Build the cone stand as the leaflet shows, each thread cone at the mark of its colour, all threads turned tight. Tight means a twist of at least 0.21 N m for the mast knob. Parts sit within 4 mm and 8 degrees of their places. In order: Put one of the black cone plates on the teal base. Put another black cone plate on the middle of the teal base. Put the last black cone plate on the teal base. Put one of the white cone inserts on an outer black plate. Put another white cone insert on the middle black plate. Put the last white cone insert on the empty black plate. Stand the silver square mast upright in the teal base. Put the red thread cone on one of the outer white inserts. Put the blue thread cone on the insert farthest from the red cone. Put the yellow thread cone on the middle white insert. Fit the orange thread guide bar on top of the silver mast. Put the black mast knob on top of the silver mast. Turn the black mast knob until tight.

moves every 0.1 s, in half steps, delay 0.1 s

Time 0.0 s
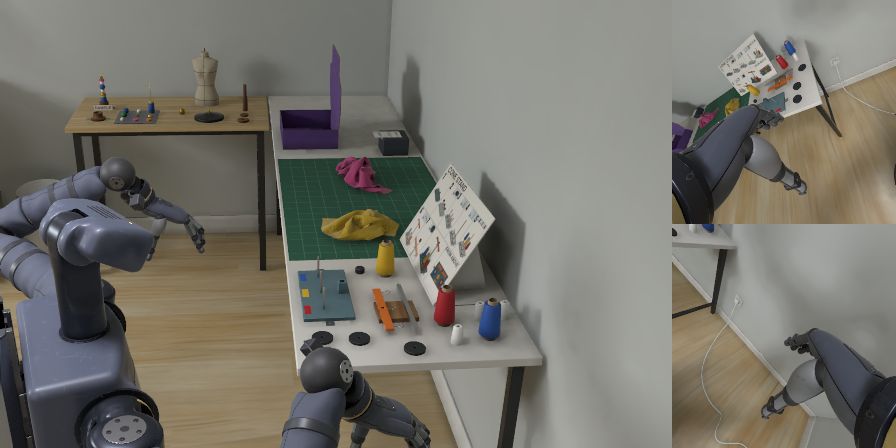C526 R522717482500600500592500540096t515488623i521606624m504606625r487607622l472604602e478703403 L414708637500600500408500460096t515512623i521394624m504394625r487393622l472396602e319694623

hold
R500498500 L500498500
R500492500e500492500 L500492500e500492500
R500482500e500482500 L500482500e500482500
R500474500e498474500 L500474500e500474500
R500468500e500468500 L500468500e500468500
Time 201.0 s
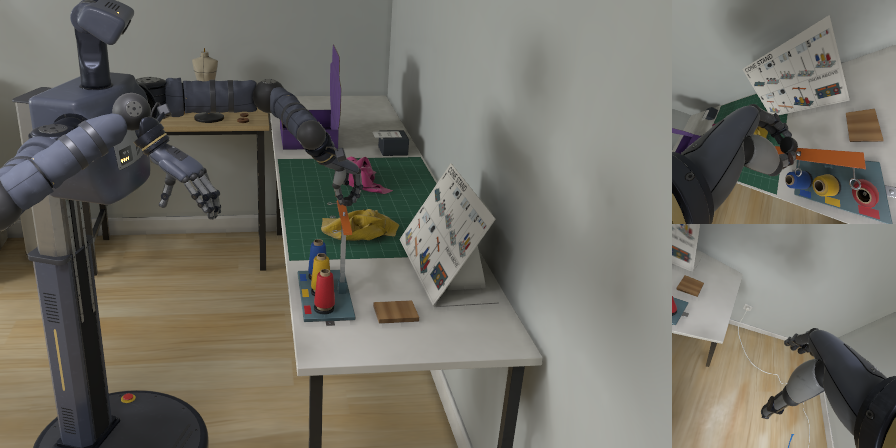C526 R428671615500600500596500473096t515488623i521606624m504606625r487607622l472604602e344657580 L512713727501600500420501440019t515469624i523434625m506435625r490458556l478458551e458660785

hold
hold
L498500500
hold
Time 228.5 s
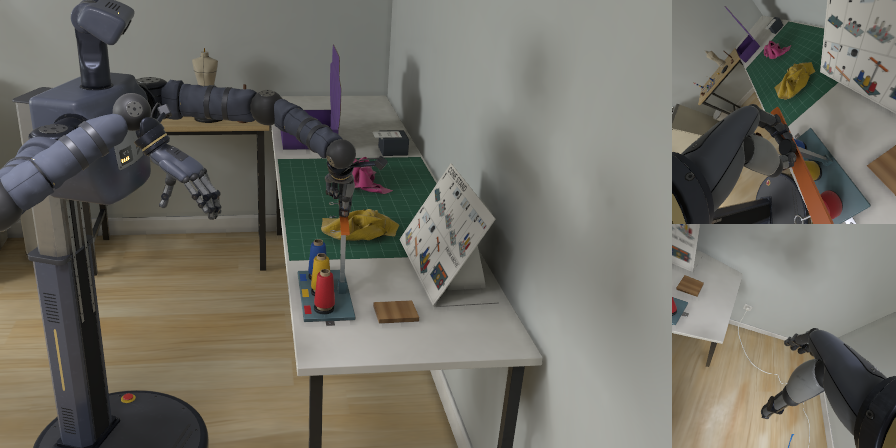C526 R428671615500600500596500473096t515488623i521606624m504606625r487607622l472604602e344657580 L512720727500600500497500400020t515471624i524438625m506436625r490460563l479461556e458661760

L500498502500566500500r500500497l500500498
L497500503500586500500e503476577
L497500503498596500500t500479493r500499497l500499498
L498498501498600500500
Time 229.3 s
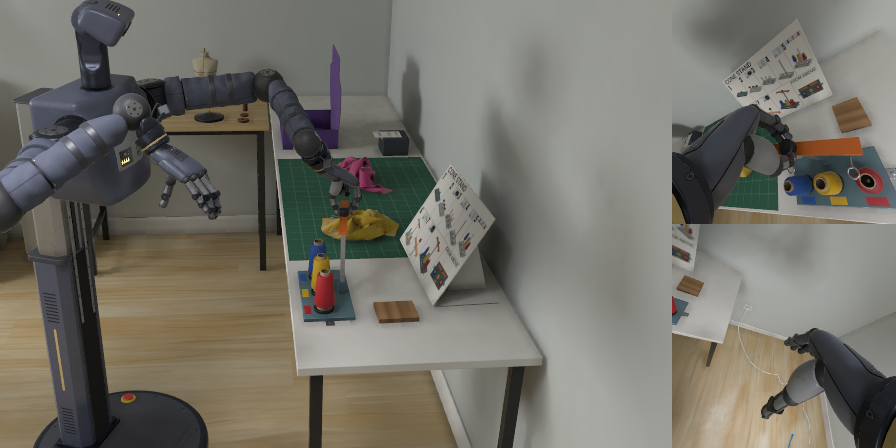C526 R428671615500600500596500473096t515488623i521606624m504606625r487607622l472604602e344658580 L511720727500600501405500470020t516472624i523438625m506436625r490459557l478459551e456653792

L502500500498594500500r500498499
L502500500498586500500t501471489e480494546
L502500499498578500500
L502498499498572501500
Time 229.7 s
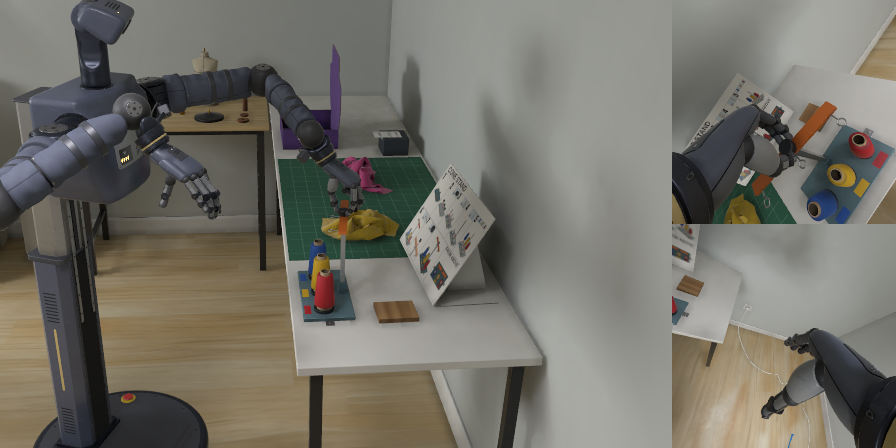C526 R428671615500600500596500473096t515488623i521606624m504606625r487607622l472604602e344657580 L511720726500600501409500541019t516471624i524438625m505436625r490457556l478458551e451653806

L502498500498566501500
L502498500498566500500
Re502500500 L500498500499568498500e503548495
L500498498500570498500e506568483
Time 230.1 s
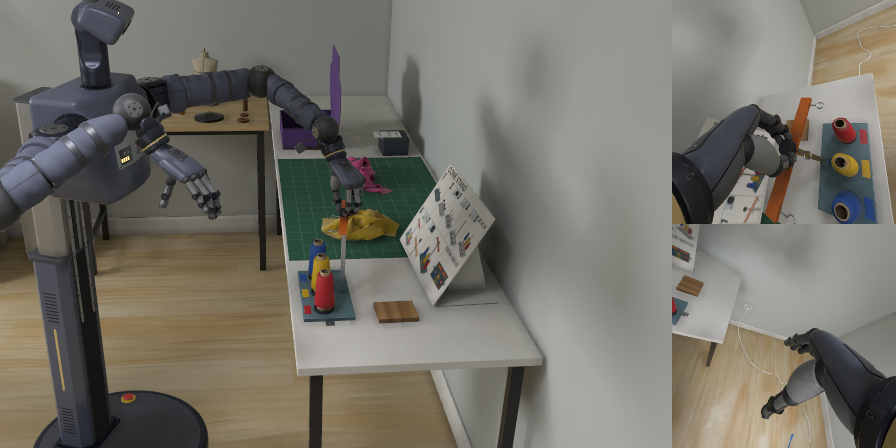C526 R428671615500600500596500473096t515488623i521606624m504606625r487607622l472604602e344657580 L511720726500600500447500585019t516471624i524438625m505436625r490457556l478458551e450660808

L500498500500570500500e510568469
L498500500498568500500
L498500500498556500500
L498498500500530500500t500471489
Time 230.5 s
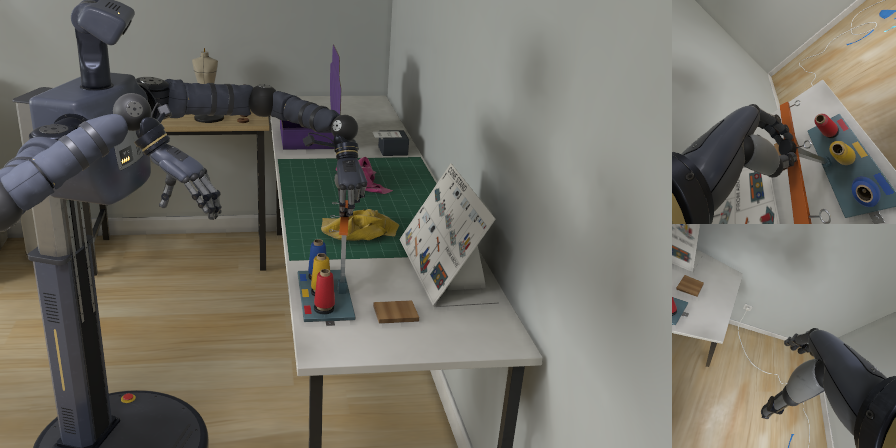C526 R428671615500600500596500473096t515488623i521606624m504606625r487607622l472604602e344657580 L511720726500600500489500599019t516471624i524438625m505436625r490457556l478458551e452669802

hold
L500498500500502498500
hold
hold
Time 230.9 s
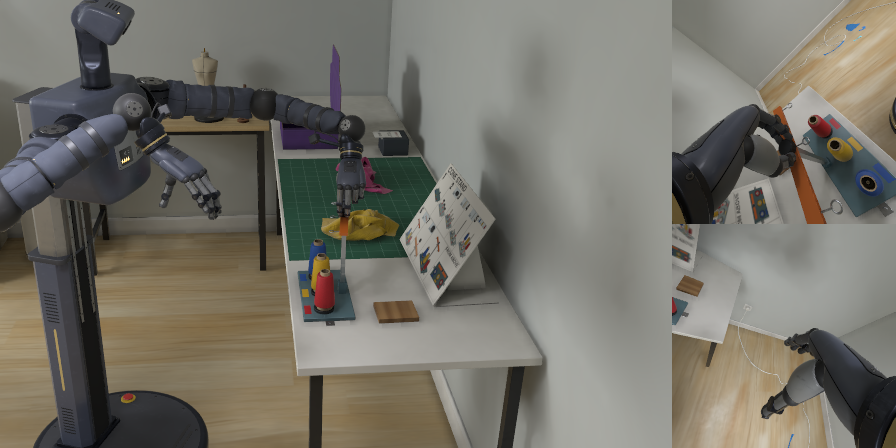C526 R428671615500600500596500473096t515488623i521606624m504606625r487607622l472604602e344657580 L511720726500600500503500600019t515471624i524439625m505436625r490457556l478458551e453670799

hold
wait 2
L500498502
hold
hold
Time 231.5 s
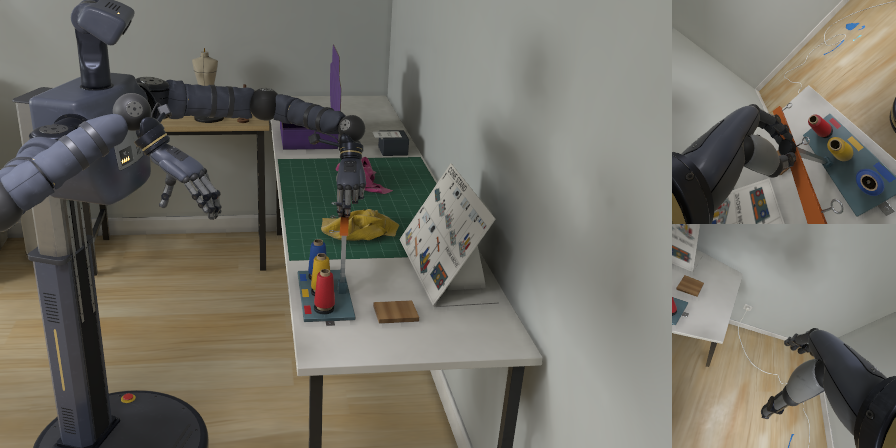C526 R428671615500600500596500473096t515488623i521606624m504606625r487607622l472604602e344657580 L511720726500600500503500600019t515471624i524439625m505436625r490457556l478458551e453670799

L500498500500498500500t500474491i498512496m500514494
L500498500500494500500t500488497i499505499m501507498
L500498500500492500500t500501500i500499500m500499500
L500496500500486500500t500502500i500498500m500498500
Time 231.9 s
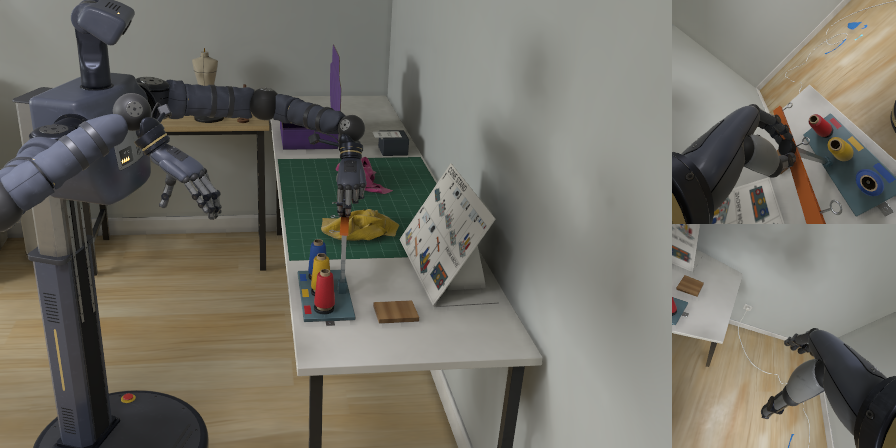C526 R428671615500600500596500473096t515488623i521606624m504606625r487607622l472604602e344657580 L511720726500600500501500600020t514472624i524439625m505436626r490457556l478458551e453670800

L500492500500466500500t500502500i500497500m499498500
L502488500500446500500t500503500i500496500m500497500
L500488502500434500500t501505500i500494500m500495500r500501502l500501501
L500490502500428500500t501504500i500494500m501496500r500502506l501502505
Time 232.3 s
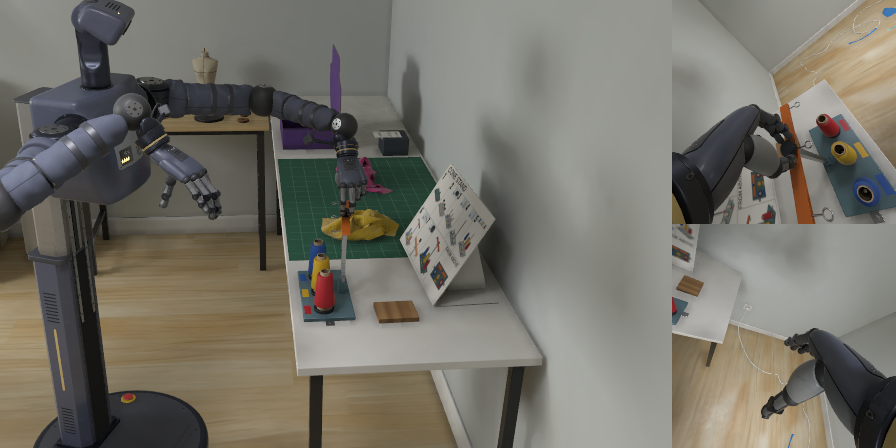C526 R428671615500600500596500473096t515488623i521606624m504606625r487607622l472604602e344657580 L511719726500600500476500597026t514475624i524435625m505433626r490457556l478458551e451668805

L502492500500424500500t500502500r500501504l500501503
L502496499500424500500r500502506l501502503
L502498499500424500500r500501505l501502503
L502500499500420502500t500499500r500502503
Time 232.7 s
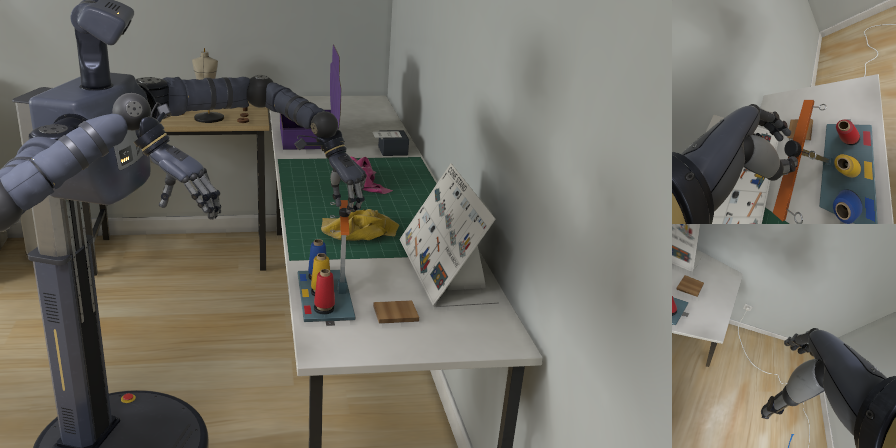C526 R428671615500600500596500473096t515488623i521606624m504606625r487607622l472604602e344657580 L512717727500600501428500569034t515478624i524429625m506429626r490459561l478460555e449663810

L502500500500412500500r500500502
L500500500500404500500m501500499l500500501
L500500500500398500500
L500500500502396500500r500500501l500499501
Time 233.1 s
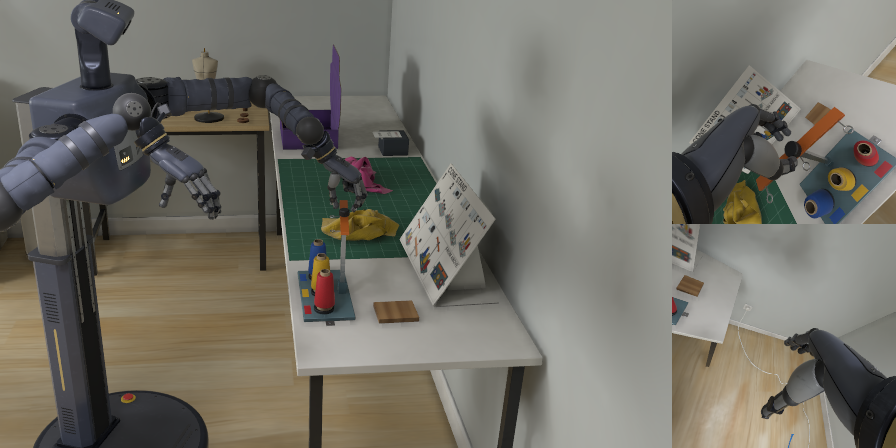C526 R428671615500600500596500473096t515488623i521606624m504606625r487607622l472604602e344657580 L512717727500600500401500511034t515478624i524429625m506429625r490460565l479462558e452662803

L500500500502394500500e527504404
L500502500501394502500l500499501
L498508500501394502500
L496514499501398502500e506506403
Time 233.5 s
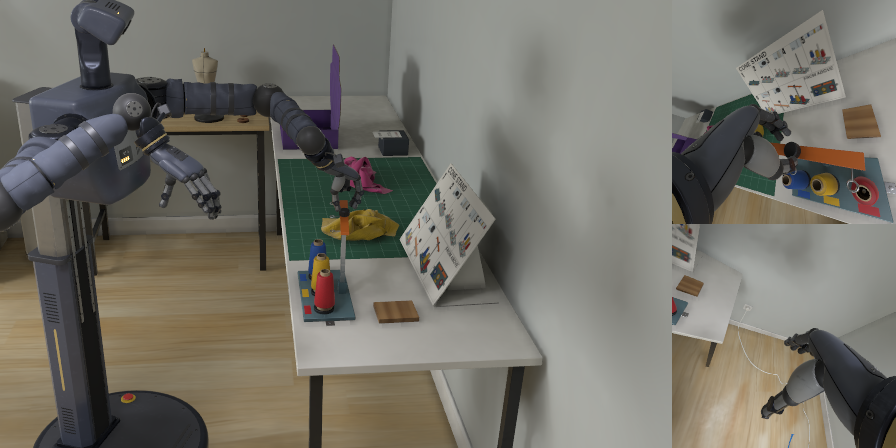C526 R428671615500600500596500473096t515488623i521606624m504606625r487607622l472604602e344657580 L512717727500600499423500436034t515478624i524429625m507429625r490460566l479461559e458664784

L496516499501416502500e503482416
L498512500502438500500e500480434
L498504501502468500500e498488467
hold
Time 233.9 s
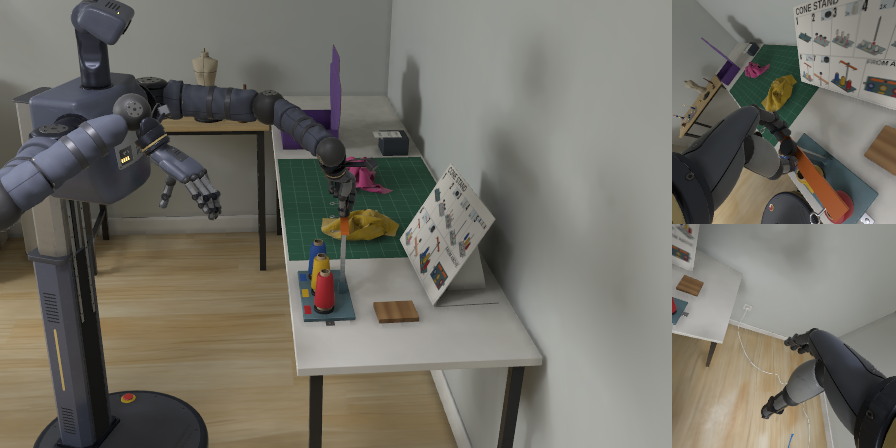C526 R428671615500600500596500473096t515488623i521606624m504606625r487607622l472604602e344657580 L512720727500600500476500403034t515478624i524429625m507429625r490460566l478461559e459663766

L500500502
L500502502500500500500
hold
hold
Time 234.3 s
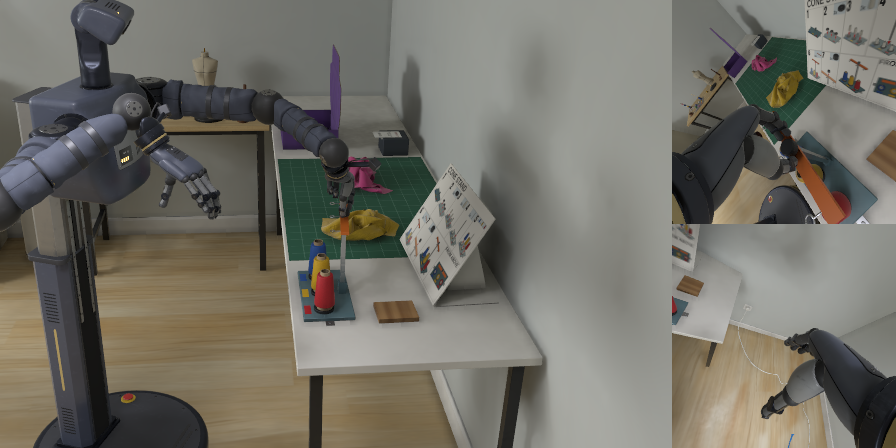C526 R428671615500600500596500473096t515488623i521606624m504606625r487607622l472604602e344657580 L512720727500600500480500402034t515478624i524429625m507429625r490460566l478461559e458662765

hold
L500500500
hold
L500502502
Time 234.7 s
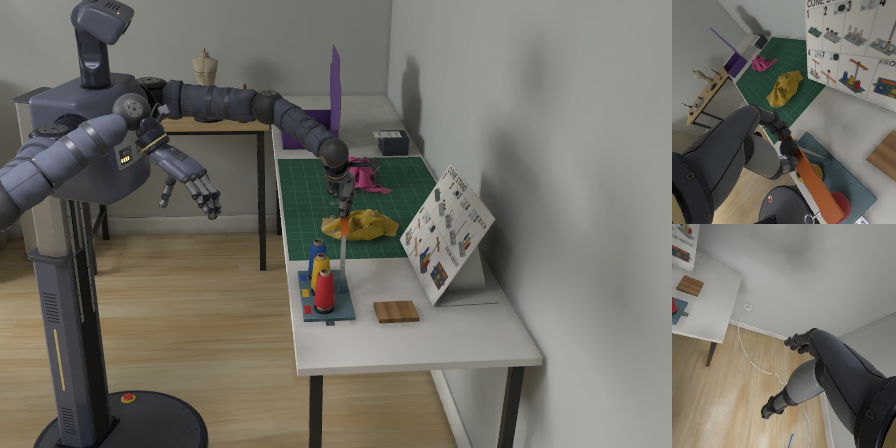C526 R428671615500600500596500473096t515488623i521606624m504606625r487607622l472604602e344657580 L512720727500600500480500402034t515478624i524429625m507429625r490460566l478461559e458662765

hold
L500500500
hold
Lt500498500i500501500m500501500
Lt500495500i500505500m500504500
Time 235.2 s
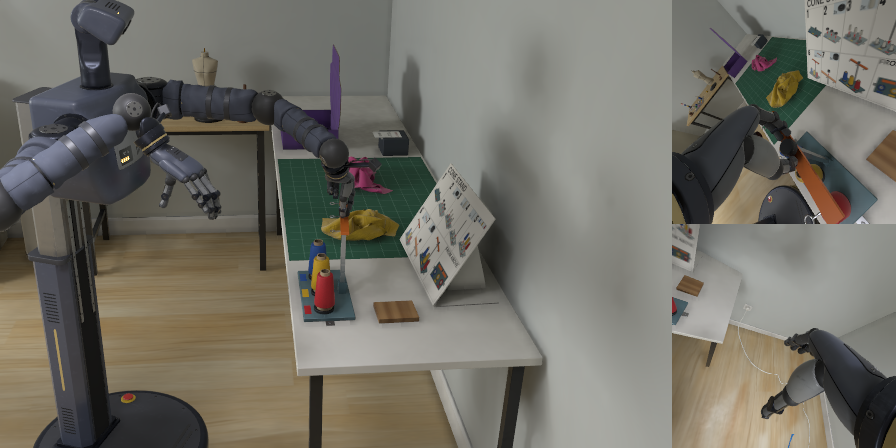C526 R428671615500600500596500473096t515488623i521606624m504606625r487607622l472604602e344657580 L512720727500600500480500402033t515477624i524429625m507429625r490460566l478461559e458662765

Lt500495500
Lt500495500i500505500m500504500
Lt500495500i500505500m500504500
Lt500500499i500505500m500504500
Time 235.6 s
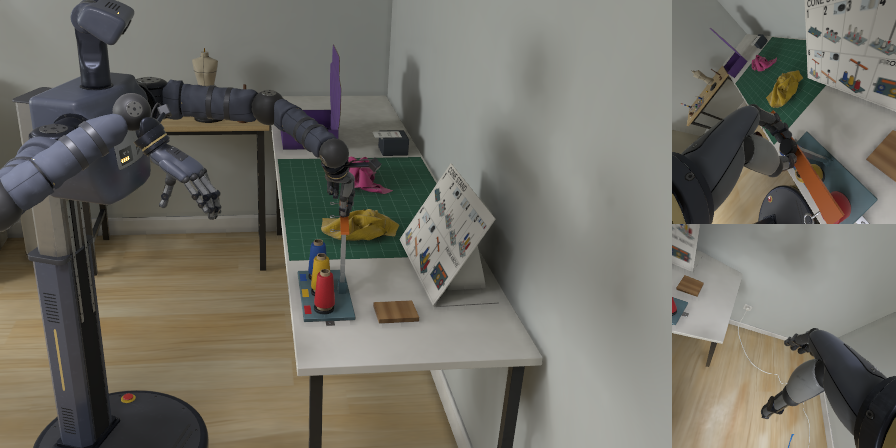C526 R428671615500600500596500473096t515488623i521606624m504606625r487607622l472604602e344657580 L512720727500600500480500402024t515472625i524434625m507433625r490460566l478461559e458662765

Lt501492498i499503499m500502499r500500499
Lt502480494i498507497m499506497r500500497l501500498
Lt503470489i498511496m499511495
L500500500498520500500t503471489i498513496m499513495r500500497l501500497
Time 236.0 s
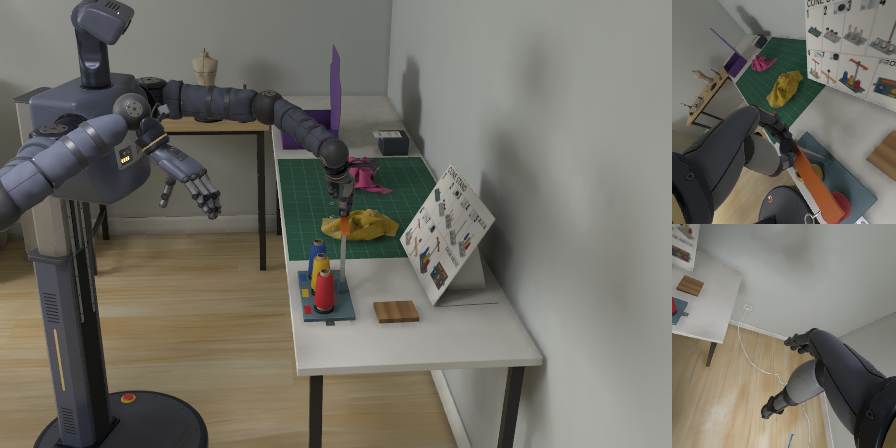C526 R428671615500600500596500473096t515488623i521606624m504606625r487607622l472604602e344657580 L512720727500600500480500402020t515470624i524435625m506434625r490460564l479461558e458662765

L498500500498548500500i498515495r500500497
L497500503500574500500m500514494r500500497l500500498
L497500503500594500500r500500497l500500498e499480586
L498500501500604500500m500513495r500500497l500499498
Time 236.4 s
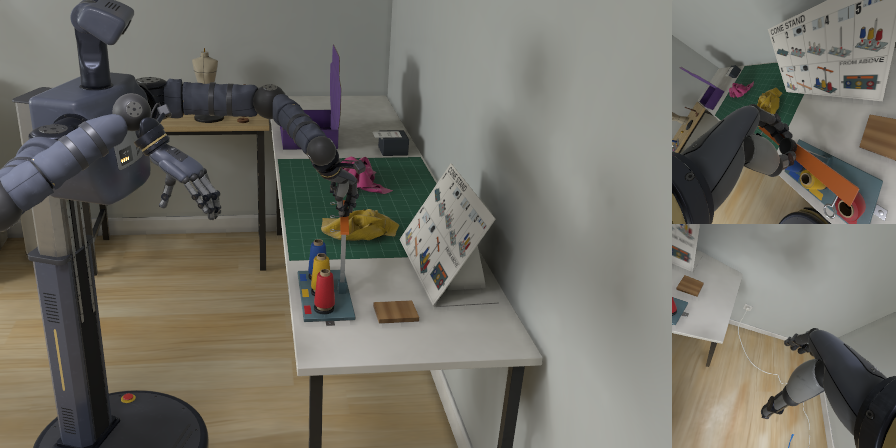C526 R428671615500600500596500473096t515488623i521606624m504606625r487607622l472604602e344657580 L511720727500600500441500419019t516470624i524436625m506435624r490460561l479461555e459661774

L498500500498606500500e484484595
L500500500498608501500t502472489r500499498l500499498
L500500500500608502500e473492588
L500500500498602500500
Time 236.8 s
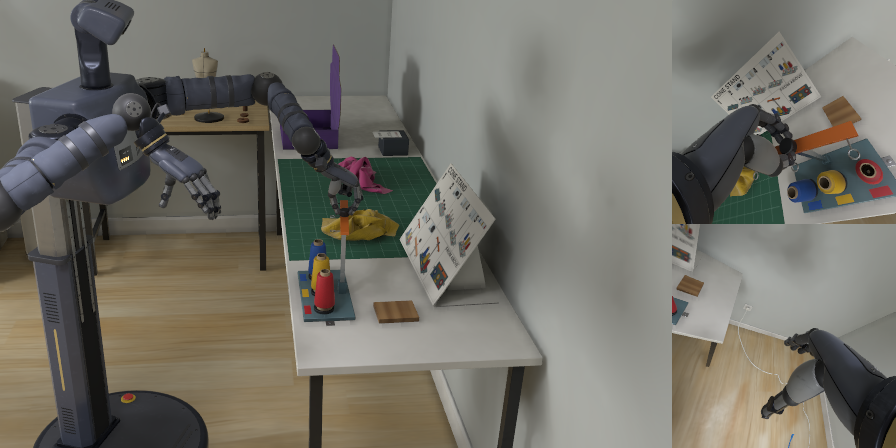C526 R428671615500600500596500473096t515488623i521606624m504606625r487607622l472604602e344657580 L511720726499600501401499488019t516470624i524436625m506435625r490460558l479459553e455657795

Re500502500 L500500500498594500500t501473489r499499499l500499498e477496558
L502500500498588500500
L502500500498578501500e487500526
L502500500498570501500r500499499
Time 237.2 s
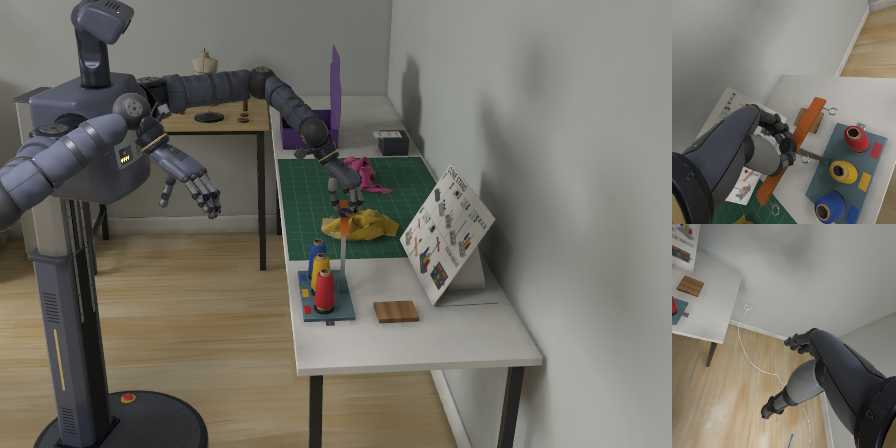C526 R428671615500600500596500473096t515488623i521606624m504606625r487607622l472604602e344657580 L511720726500600501421499561019t515469624i524436625m506435625r490459557l478458551e450656808

L502500499498566500500
L502498500500568500500
L500498500500570500500e506544485
L500498498498570500500e509560473
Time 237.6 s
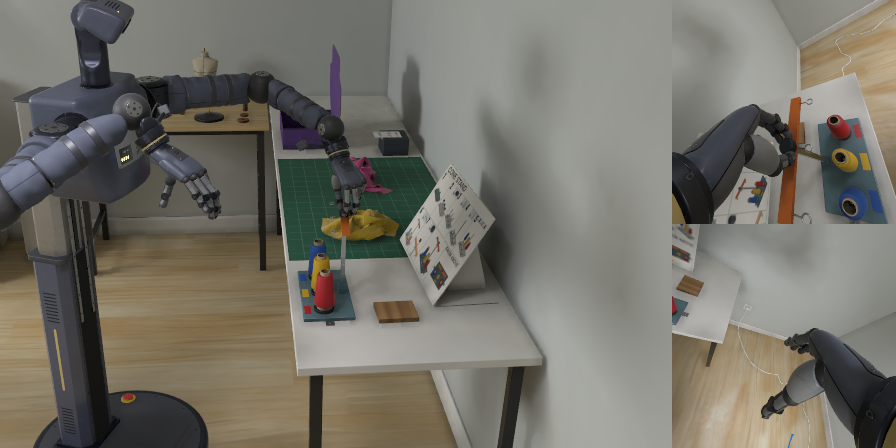C526 R428671615500600500596500473096t515488623i521606624m504606625r487607622l472604602e344657580 L511720727500600501455499589019t515469624i524436625m506435625r490458556l478458551e450660808

L499498498498568500500
L498500500498562500500
L498498500500538498500
L498498500500514498500
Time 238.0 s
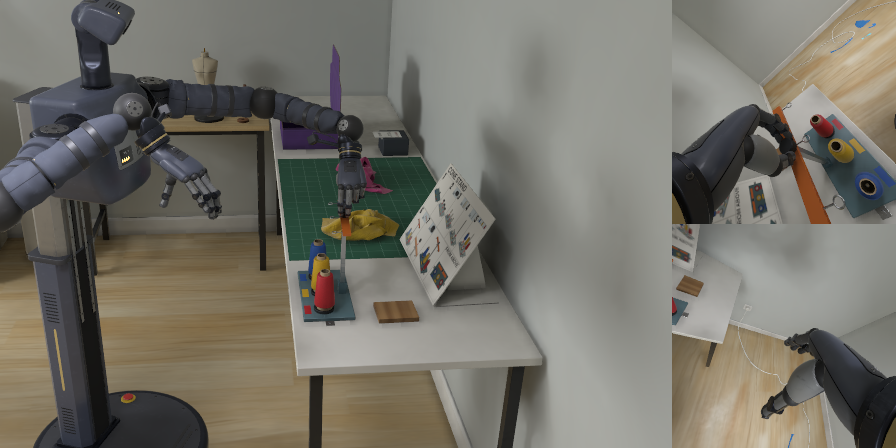C526 R428671615500600500596500473096t515488623i521606624m504606625r487607622l472604602e344658580 L511720726500600500500500600019t515469624i524436625m506434625r490458556l478458551e453669801

hold
hold
hold
hold
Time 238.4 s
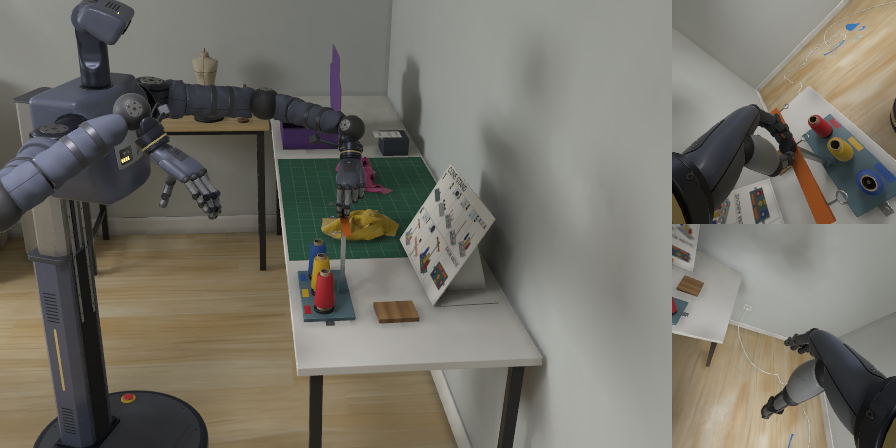C526 R428671615500600500596500473096t515488623i521606624m504606625r487607622l472604602e344658580 L511720726500600500503500600019t514469624i524436625m506434625r490458556l478458551e453669799

L500498500500498500500t501486496i498507498m500507497
L500498500500494500500t501500500i500501500m500501500
L500500502500490500500t500501500i500499500m500499500
L500498502500486500500t500502500i500497500m500497500
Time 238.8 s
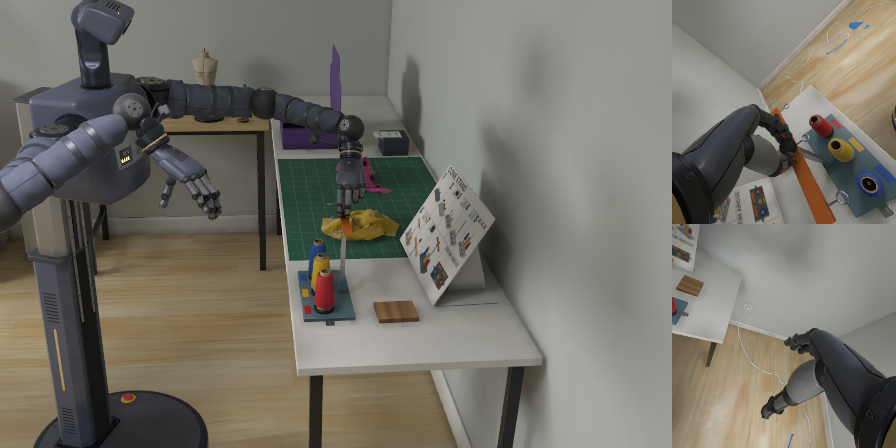C526 R428671615500600500596500473096t515488623i521606624m504606625r487607622l472604602e344658580 L511720726500600500500500600022t515471624i524435625m506434625r490458556l478458551e453669800

L500494500500468500500t500502500i500496500m500496500
L502490500502450500500t500506500i500495500m500495500r500501502l500501501
L502488500502436500500m500497500r500503503l501502505
L502488500500428500500m500499500r500501506l500501504
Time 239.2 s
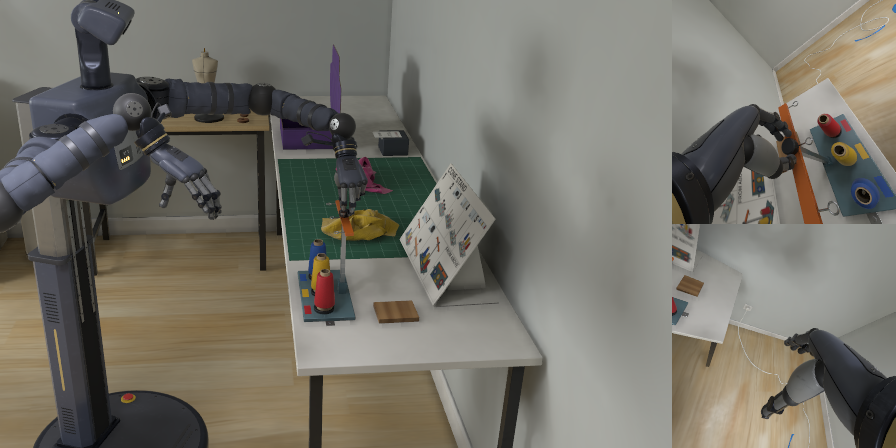C526 R428671615500600500596500473096t515488623i521606624m504606625r487607622l472604602e344658580 L511719726500600501471499596031t514476624i524430625m506428625r490459557l478459551e451668805

L502492500500426500500i499499500m500501500r500500504l501502504
L500496500500424500500t501500500r500500503l500501504
L502500499500422500500r500500502l501501504e500496498
L502500499500420500500r500500502l500500503
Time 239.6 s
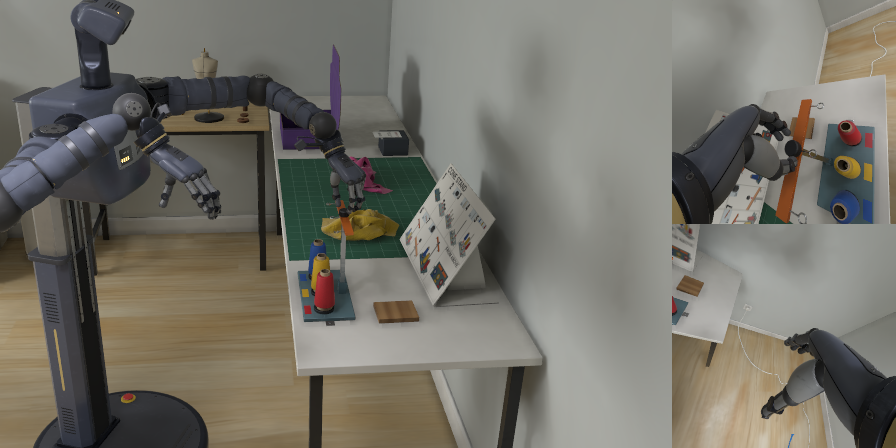C526 R428671615500600500596500473096t515488623i521606624m504606625r487607622l472604602e344658580 L511717727500600501424499565034t515478624i524429625m506429625r490460563l478461557e449662809

L502500500500414500500r500500502
L500500500500408500500r500500502e520496455
L500500500500404500500r500500502
L500500500502402500500e528496423
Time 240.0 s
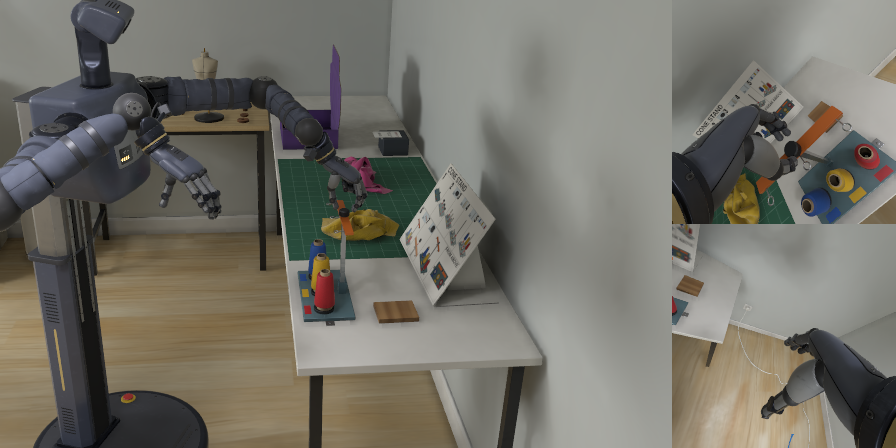C526 R428671615500600500596500473096t515488623i521606624m504606625r487607622l472604602e344657580 L512717727500600500400500495034t515478624i523429625m506429625r490460566l478461560e454662800

Re500498502 L500502500502400500500
L500500500502400500500
L498500500501402502500
L496506501501402502500
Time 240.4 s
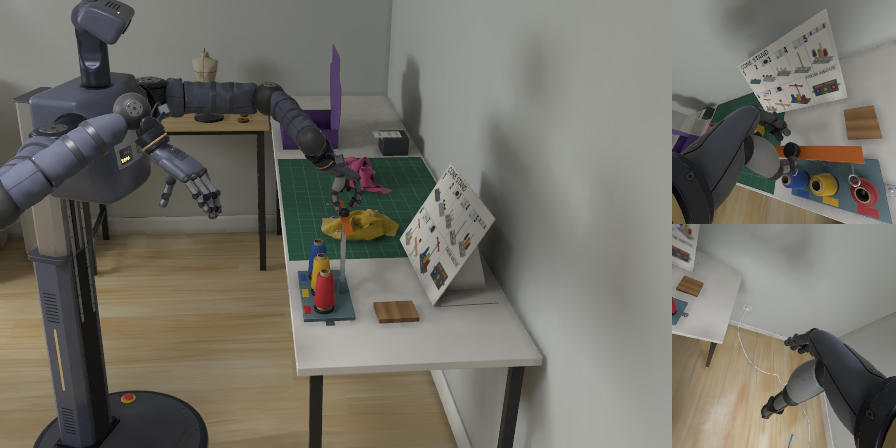C526 R428671615500600500596500473096t515488623i521606624m504606625r487607622l472604602e344657580 L512717727500600500424500435034t515478624i523429625m506429625r490460566l478461560e457662786

L496510499501402502500e504500404
L498516500501412502500e501478409
L500510498500428500500e496478427
L500506500500454498500e495494453
